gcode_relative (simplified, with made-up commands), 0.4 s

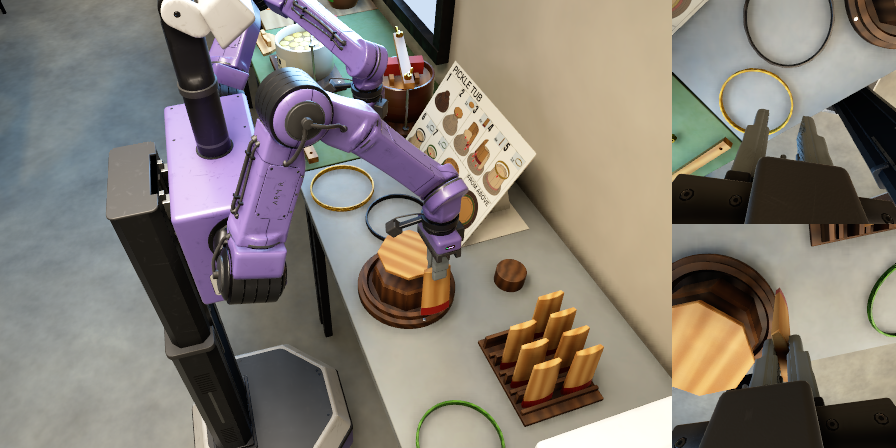R 427 -200 194, 1 -9 -100, 5 -99 9, 12. L 391 177 251, 0 0 -100, -67 -74 0, 30. Base. Camera 101 -835 1084, 13 67 -73, 97 -24 -5

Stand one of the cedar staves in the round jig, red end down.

T1 G91 G1 X-6.7 Y4.9 Z-1.1 A0.1 B0.0 C0.0 S0.0
